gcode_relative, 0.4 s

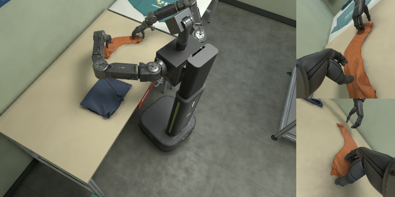R 518 -85 843, -2 9 -100, 53 84 7, 62, tips 12 2 105, 17 76 106, 4 77 105, -11 77 102, -23 77 91. L 577 169 890, 0 0 -100, -56 83 0, 39, tips 13 -13 104, 17 -65 105, 4 -65 105, -11 -66 102, -23 -68 92. Base. Camera -481 847 2158, 35 -39 -86, -69 -72 5

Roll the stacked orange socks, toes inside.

T1 G91 G1 X0.3 Y0.4 Z-4.6
T2 G91 G1 X-9.8 Y16.8 Z5.8 A-0.2 B-0.1 C-5.8 S39.2
